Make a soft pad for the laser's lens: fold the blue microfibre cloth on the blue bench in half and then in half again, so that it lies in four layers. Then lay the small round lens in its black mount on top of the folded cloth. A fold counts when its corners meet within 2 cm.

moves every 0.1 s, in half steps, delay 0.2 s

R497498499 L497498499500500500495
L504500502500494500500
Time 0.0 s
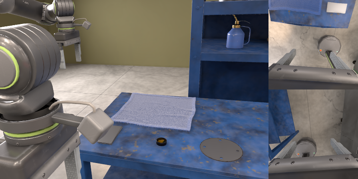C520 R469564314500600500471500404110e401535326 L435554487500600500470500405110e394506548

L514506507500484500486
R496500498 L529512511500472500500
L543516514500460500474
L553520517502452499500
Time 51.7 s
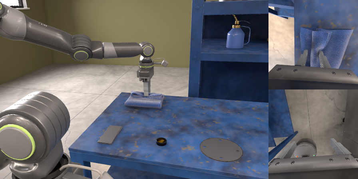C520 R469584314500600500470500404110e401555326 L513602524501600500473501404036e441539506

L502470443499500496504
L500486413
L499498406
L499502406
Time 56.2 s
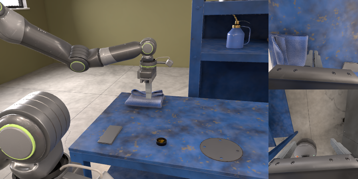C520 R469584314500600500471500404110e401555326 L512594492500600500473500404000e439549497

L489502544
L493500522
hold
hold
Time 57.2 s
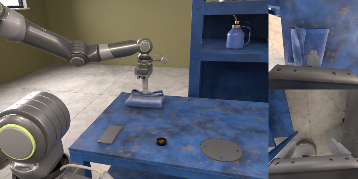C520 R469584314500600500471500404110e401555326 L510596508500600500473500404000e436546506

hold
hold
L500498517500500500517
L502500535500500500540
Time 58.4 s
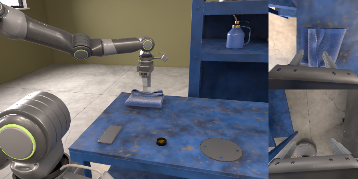C520 R469584314500600500471500404110e401555326 L512597523500600500473500404062e440539508

L494514499
L496530501
L498532508502500496500
L501524516503500493500
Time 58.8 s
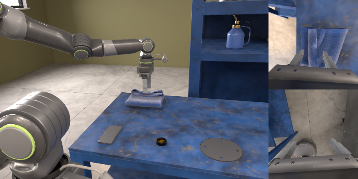C520 R469584314500600500471500404110e401555326 L512599523500600500473500404062e440539507

L503506527503500491500
L507486536505500487500
L506478542508500483500
L506480544508500483500
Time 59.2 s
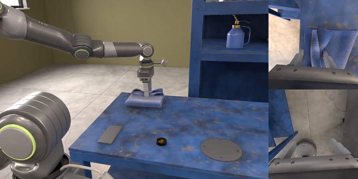C520 R469584314500600500471500404110e401555326 L514604528505600502473503404062e441538506

L507492546508500483500
L507498543509500484500
L506490534507500488500
L504478524504500492500
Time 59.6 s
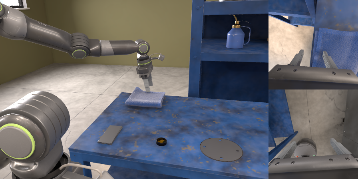C520 R469584314500600500471500404110e401555326 L517601538518598508474512404062e437539512

L497466507500498500500
L492460488495500511500
L490460475495500513500
L488468472493500512500
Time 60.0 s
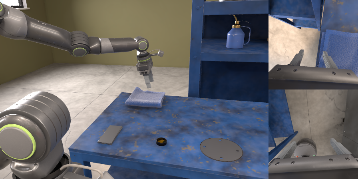C520 R469584314500600500471500404110e401555325 L518597542520598509475514404062e436537514

L490480482496500508500
hold
hold
hold
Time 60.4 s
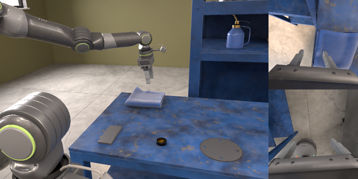C520 R469584314500600500471500404110e401555325 L517591538513599505474509404062e440532512

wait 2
L492498496
hold
L493496497
hold
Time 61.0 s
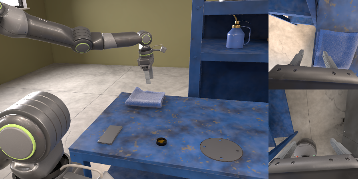C520 R469584314500600500471500404110e401555326 L517591538512599505474509404062e440533512

L493496497
hold
L495496486
L495498465
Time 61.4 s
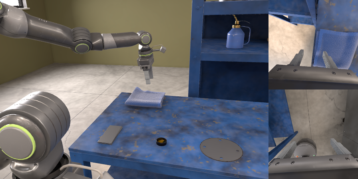C520 R469584314500600500471500404110e401555326 L517592538512599505473509404062e440533512

L496500437
L496500416498500501500
L497500399
L499504385496500501500
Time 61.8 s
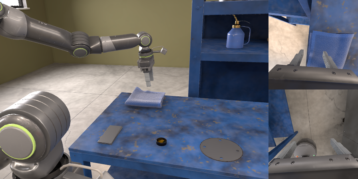C520 R469584314500600500471500404110e401555326 L517592529512599505474509404062e438537512

L500504379
L499502377
L498502376497500499497
L500504375496500501500
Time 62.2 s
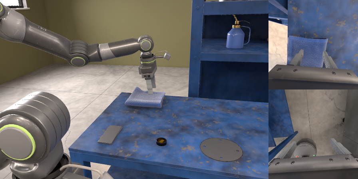C520 R469584314500600500470500404110e401555325 L518593503512599503474507404062e437546504

L501504376
L500502379497500502500
L499502377
L499502377497502499500
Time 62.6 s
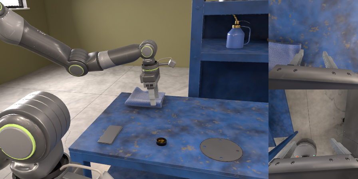C520 R469584314500600500471500404110e401555326 L518594476511599501474504404058e440552489

L499502377497502499500
L500504379497500502500
L499502385
L498502397497500499497
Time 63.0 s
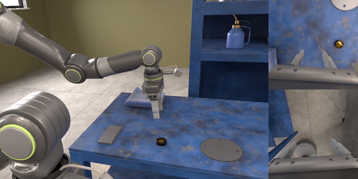C520 R469584314500600500471500404110e401555326 L519596449511599499473502404059e443553471

L498502419
L497500442
L496498466
L497498485
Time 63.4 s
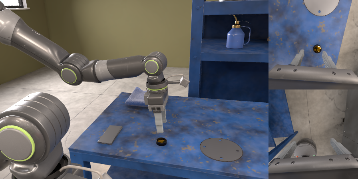C520 R469584313500600500471500404110e401555326 L520597428510599498473501404057e445549455

L497498499
hold
hold
hold
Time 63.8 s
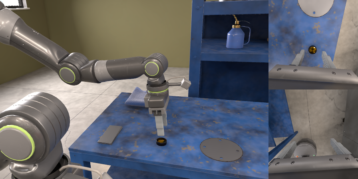C520 R469584314500600500471500404110e401555326 L520597425510599498473501404056e445548452

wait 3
L499498506
hold
L498498504
hold
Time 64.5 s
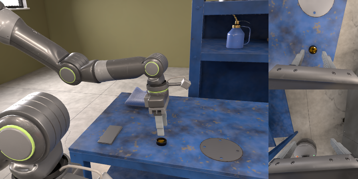C520 R469584313500600500471500404110e401555326 L520597425510599498473501404056e445548452

hold
hold
L494510502498500501500
L493526500
L493536500
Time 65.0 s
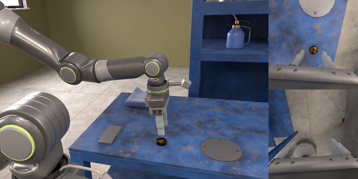C520 R469584313500600500471500404110e401555326 L520597425510599498473500404056e445548452

L494540499
L494536499
L496524501
L496510501
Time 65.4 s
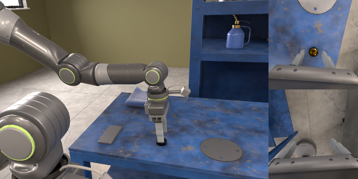C520 R469584314500600500471500404110e401555326 L520605425509600497473500404056e445549452

hold
hold
L494498502499500498495
hold
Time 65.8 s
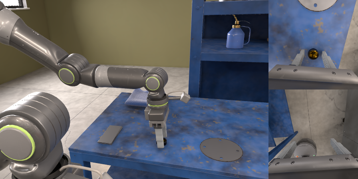C520 R469584314500600500471500404110e401555326 L520608425509600497473500404056e445549451

L497498502500500500495
hold
L496496501500500500495
hold
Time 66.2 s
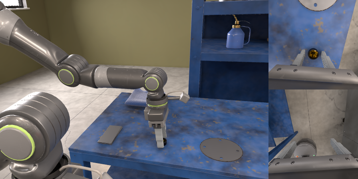C520 R469584314500600500471500404110e401555326 L520609425510599497473499404051e444549451

L494498502500500500495
L494498502500500500495
L496498501500500500495
L496496501500500500495
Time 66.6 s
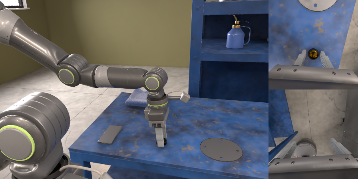C520 R469584313500600500471500404110e401555326 L520608425510599497473499404046e444549451

L496496501500500500495
L496498501500500500495
L496498501500500500495
hold
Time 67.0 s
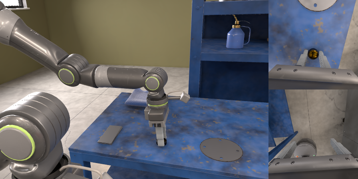C520 R469584313500600500471500404110e401555326 L520608425510599497473499404036e444549451

L496498501499500498495
L496498501499500498504
hold
hold
